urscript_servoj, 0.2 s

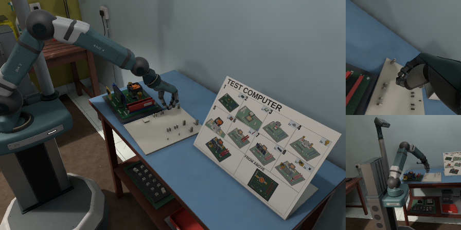R joints -64 31 96 17 -3, 326 568 63, 3 -1 -100, 41 91 0, 5, tips 16 36 125, 22 58 126, 5 54 125. Torso joints 491. Base. Camera 1120 -16 735, -64 49 -59, 61 79 0
servoj([-1.1102, 0.5357, 1.6679, 0.2889, -0.0537])
rq_move(243)
set_thumb([0.016, 0.036, 0.125])
set_index([0.022, 0.058, 0.126])
set_middle([0.005, 0.054, 0.125])
set_torso([0.491])
set_base([0.000, 0.000, 0.0000])

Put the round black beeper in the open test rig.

servoj([-1.1113, 0.5346, 1.6690, 0.2889, -0.0528])
rq_move(255)
set_thumb([0.017, 0.043, 0.123])
set_index([0.021, 0.052, 0.124])
set_middle([0.005, 0.052, 0.124])
set_base([0.002, 0.000, -0.0007])
